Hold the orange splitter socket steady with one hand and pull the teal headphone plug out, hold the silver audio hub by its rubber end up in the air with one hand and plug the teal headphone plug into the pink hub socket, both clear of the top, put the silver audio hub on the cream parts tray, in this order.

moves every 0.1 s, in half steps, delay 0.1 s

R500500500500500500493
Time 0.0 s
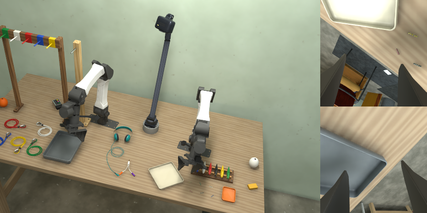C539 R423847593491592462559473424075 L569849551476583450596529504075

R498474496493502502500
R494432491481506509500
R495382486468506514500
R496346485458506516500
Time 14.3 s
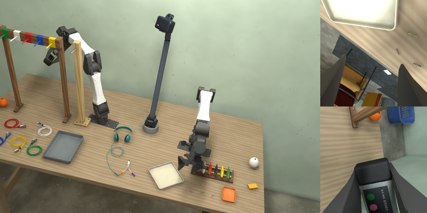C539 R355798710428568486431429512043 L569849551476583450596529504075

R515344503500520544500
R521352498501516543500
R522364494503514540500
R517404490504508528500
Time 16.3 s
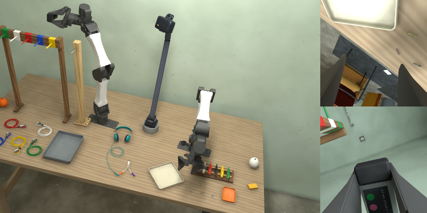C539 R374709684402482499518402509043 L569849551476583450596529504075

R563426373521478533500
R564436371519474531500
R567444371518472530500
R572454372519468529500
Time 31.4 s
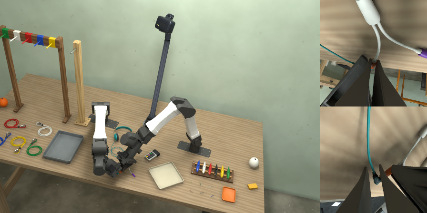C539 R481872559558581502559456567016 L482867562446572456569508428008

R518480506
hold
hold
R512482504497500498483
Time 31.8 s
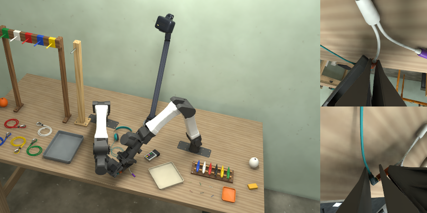C539 R482871559557582502560456567017 L482867562446572456569508428008

hold
hold
hold
hold
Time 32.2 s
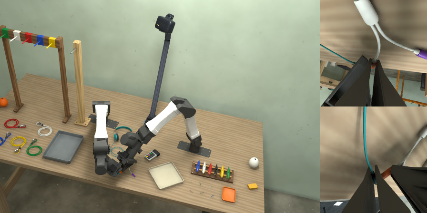C539 R481872559557582501561457567006 L483867562447573457569508428008

hold
R509478501497500498510
R502476497494500498507
R502470494491500499500
R504466495
R504472498
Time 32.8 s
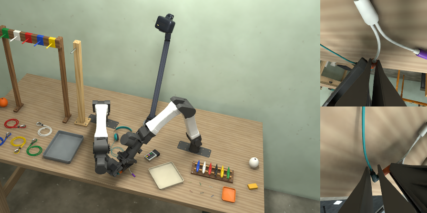C539 R481870558557582500561459568013 L483867562447573457569508428008

hold
L485470494
R504480498
L484470495
R503482500
R499492504499500502500
R496504512502500504500
R492506514504500505500
R493504512504500505500
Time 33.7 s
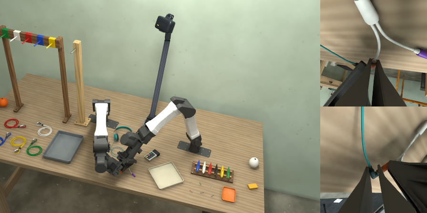C539 R481870559556583500561459568013 L483867562447572456569508428008

hold
hold
hold
R496498505502500501487
hold
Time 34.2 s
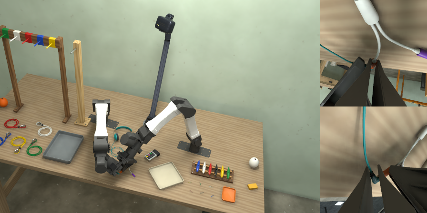C539 R480871559555584501562459567013 L483867562447572456569508428008

hold
R501496506
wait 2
R484480471485502504500 L507498515505504496500
R466462435470504508500 L527522534511506485500
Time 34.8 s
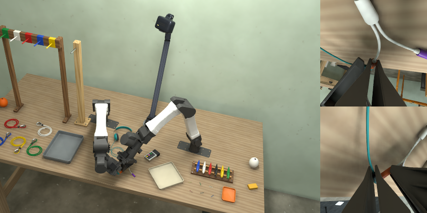C539 R479871559555584500562460567006 L483867563446573457569508428008

R449448408456508513500 L543532544517506477500
R431438380445510517500 L557540554521508471500
R416430361436514520500 L572552570527512463500
R398424341427516526500 L585564584532514456500
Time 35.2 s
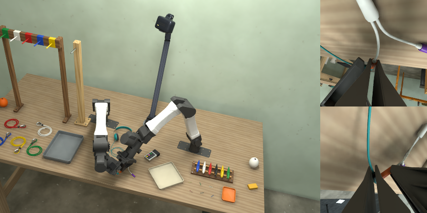C539 R478868557552585497563463568006 L482865562445571456569509428008

R377422323419520530500 L600582598538516448500
R361418307411522534500 L613594610541516441500
R363420311412522535500 L619598612542518439500
R374424323
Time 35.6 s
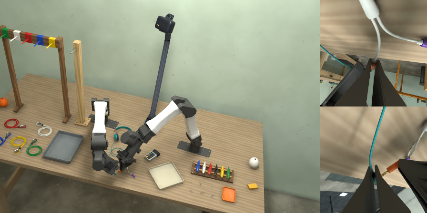C539 R467864543544587477569484570006 L487869567451579462568507427008

hold
hold
R498466479484498505500
hold
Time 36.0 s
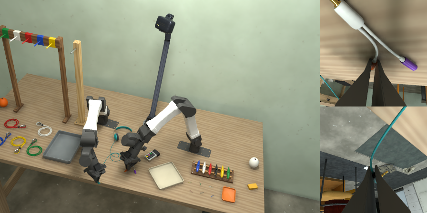C539 R457860532536585461574499567006 L489871569454582465567506426008

R502470487
hold
hold
hold
